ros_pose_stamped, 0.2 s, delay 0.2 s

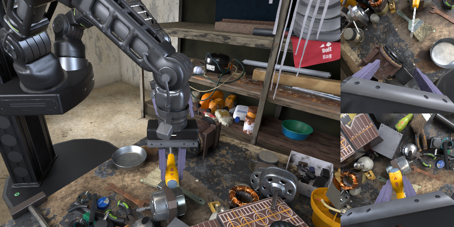R 489 -526 116, 1 0 -100, -100 6 -1, 31. L 532 -265 139, 24 -23 -94, -95 16 -28, 103. Camera 439 -936 496, 9 89 -45, 100 -9 2
right_pose: {position: {x: 0.4891, y: -0.5264, z: 0.1164}, orientation: {x: -0.684, y: 0.730, z: -0.004, w: 0.003}}
right_gripper: {position: 0.0310}
left_pose: {position: {x: 0.5317, y: -0.2647, z: 0.1393}, orientation: {x: -0.628, y: 0.760, z: -0.168, w: 0.022}}
left_gripper: {position: 0.1027}

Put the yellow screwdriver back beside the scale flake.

right_pose: {position: {x: 0.5473, y: -0.5198, z: 0.1096}, orientation: {x: -0.831, y: 0.557, z: -0.014, w: -0.003}}
right_gripper: {position: 0.0000}
left_pose: {position: {x: 0.5314, y: -0.2482, z: 0.1425}, orientation: {x: -0.767, y: 0.630, z: -0.121, w: -0.018}}
